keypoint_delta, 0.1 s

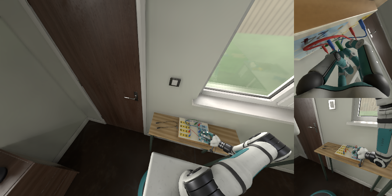R 525 928 378, -61 33 72, -24 -94 23, 12, tips 0 28 100, 23 -7 147, 7 1 141, -7 0 141, -23 -8 147. Base. Camera 1017, 0 74 67, 100 0 0

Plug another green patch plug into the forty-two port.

R500501500501505498499497500t500500499i500500500m485497492r516497492l499501500
